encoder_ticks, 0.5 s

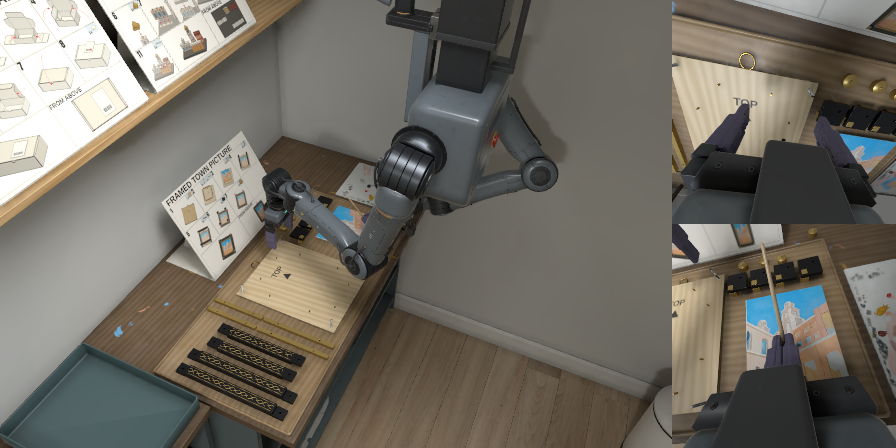R joints -53 -4 -25 120 24 -15 -16, 252 -113 86, 75 0 -66, 0 -100 -1, 5. L joints 10 -2 -23 91 9 -101 14, 463 92 103, 0 0 -100, 0 -100 0, 94. Torso joints 557. Base. Camera -240 1229 1370, 30 -67 -68, -90 -43 2
1442,2004,1766,3413,2321,1874,1869,5,2162,2022,1788,3084,2155,895,2203,94,557,0,0,2048

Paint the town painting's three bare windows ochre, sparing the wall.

1479,2023,1807,3428,2295,1817,1898,0,2162,2023,1788,3085,2155,895,2203,94,557,0,0,2048
